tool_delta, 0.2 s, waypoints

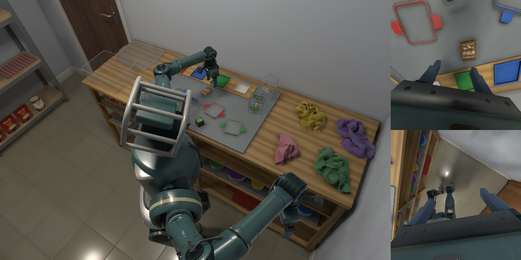R 197 886 334, 0 100 0, 11 0 -99, 110. L 4 1135 1279, 1 100 0, -46 0 89, 70. Base. Camera 1254, -7 78 62, 100 9 0

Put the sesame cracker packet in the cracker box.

R500500500 L512517506500500481500 B500500500
